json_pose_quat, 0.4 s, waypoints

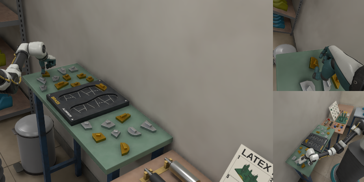R 673 -207 28, 7 -1 -100, 99 -10 7, 20, tips 17 22 107, 17 71 107, 6 43 74, -10 40 66, -22 39 59. Base. Camera -869 -707 829, 87 -2 -50, 2 -100 7
{"arm": {"position": [0.673, -0.207, 0.028], "rotation": [0.026, 0.742, 0.669, 0.024], "gripper": 0.020, "thumb": [0.017, 0.022, 0.107], "index": [0.017, 0.071, 0.107], "middle": [0.006, 0.043, 0.074], "ring": [-0.010, 0.040, 0.066], "little": [-0.022, 0.039, 0.059]}, "base": [0.000, 0.000, 0.000]}

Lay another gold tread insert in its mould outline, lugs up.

{"arm": {"position": [0.674, -0.207, 0.015], "gripper": 0.013, "thumb": [0.017, 0.026, 0.107], "index": [0.018, 0.063, 0.108]}}
